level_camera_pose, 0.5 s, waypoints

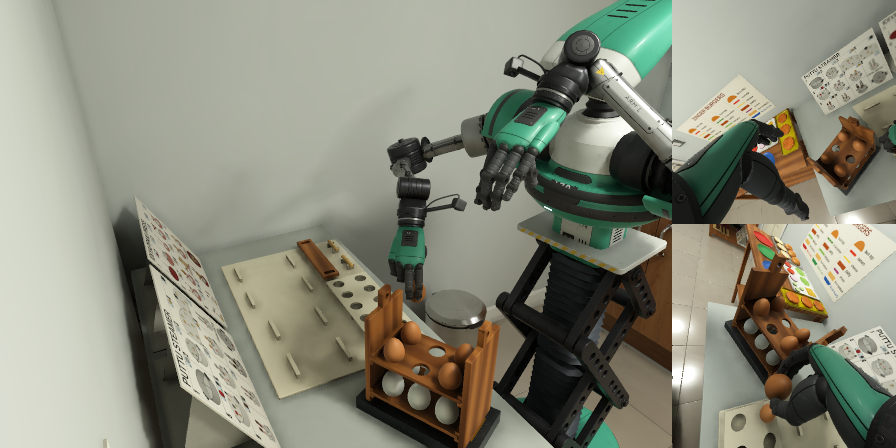R 150 631 937, 4 100 3, -24 4 -97, 32, tips 16 24 124, 24 71 125, 6 70 125, -10 43 56, -22 42 51. L 261 318 741, 0 100 0, 84 0 54, 96, tips 15 12 123, 21 -106 124, 4 -106 125, -13 -107 122, -28 -104 102. Base. Camera 829, -2 44 90, 100 4 0
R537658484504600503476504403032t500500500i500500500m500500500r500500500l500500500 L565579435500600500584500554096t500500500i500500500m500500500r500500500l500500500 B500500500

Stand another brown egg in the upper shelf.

R543654455507600504484506401017t501515496i499492498m500492497r500499500l501500500
